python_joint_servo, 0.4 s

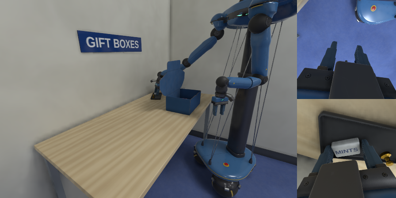R joints 32 40 33 10 -61 138, 603 -500 22, 25 3 -97, -11 99 0, 69. L joints 8 -21 119 0 -98 -97, 304 248 57, 0 0 -100, -100 -3 0, 44. Torso joints 761. Base. Camera 898 1068 471, -12 -94 -31, -99 14 -4
right.servo_j([0.555, 0.691, 0.574, 0.174, -1.073, 2.406])
right.gripper.move(0.069)
left.servo_j([0.146, -0.358, 2.068, 0.001, -1.713, -1.685])
left.gripper.move(0.044)
torso.move(0.761)
base.move(0.000, 0.000, 0.000)

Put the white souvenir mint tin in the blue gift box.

right.servo_j([0.555, 0.693, 0.569, 0.174, -1.069, 2.405])
right.gripper.move(0.048)
